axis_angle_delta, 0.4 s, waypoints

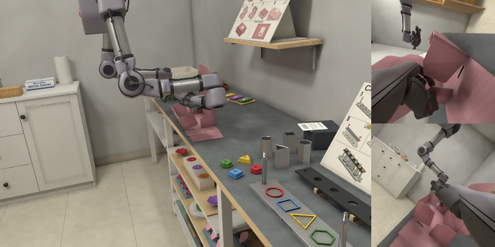R 324 -180 889, -9 49 -87, -20 85 50, 30, tips 60 101 75, 30 143 97, 5 151 105, -20 143 99, -44 119 89. L 392 105 843, 70 -21 -68, 0 96 -29, 0, tips 15 -37 108, 21 -49 109, 5 -45 63, -12 -43 56, -28 -41 51. Base. Camera 49 -1466 1318, 17 93 -33, 98 -21 -8

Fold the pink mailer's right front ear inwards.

right position: 0.4 1.2 -4.8; rotation: 0.11 -0.99 0.00 2.9; gripper: 2.9; thumb: -0.4 0.3 -0.1; index: 0.1 0.0 -0.1; middle: 0.0 0.3 -0.3; ring: 0.0 0.1 -0.2; little: 0.0 0.3 -0.4
left position: -0.1 0.0 -0.3; rotation: -0.64 0.75 0.15 0.2; gripper: 0.1; thumb: 0.7 -1.5 -0.8; index: -0.1 1.4 -1.1; middle: 0.0 0.0 0.0; ring: 0.0 0.0 0.0; little: 0.0 0.0 0.0
base: 0.0 0.0 0.0
